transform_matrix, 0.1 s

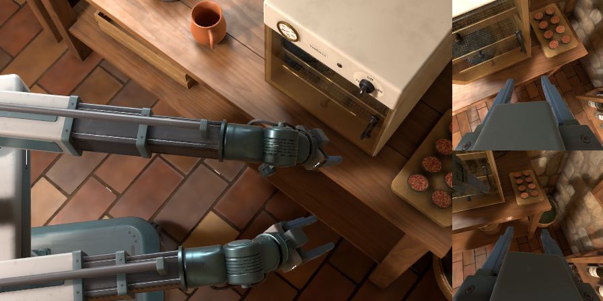R 723 -97 307, 63 29 -72, 41 -91 0, 50. L 772 85 276, 47 23 -85, 44 -90 0, 50. Camera 586 -371 1606, -2 34 -94, 99 -10 -6
right matrix: 0.656 0.414 0.632 0.723 0.295 -0.910 0.290 -0.097 0.695 -0.004 -0.719 0.307; gripper: 0.050
left matrix: 0.762 0.443 0.473 0.772 0.376 -0.897 0.233 0.085 0.527 0.000 -0.850 0.276; gripper: 0.050

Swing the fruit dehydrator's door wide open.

right matrix: 0.643 0.414 0.644 0.723 0.289 -0.910 0.296 -0.097 0.709 -0.004 -0.705 0.281
left matrix: 0.762 0.443 0.473 0.772 0.376 -0.897 0.233 0.086 0.527 0.000 -0.850 0.248
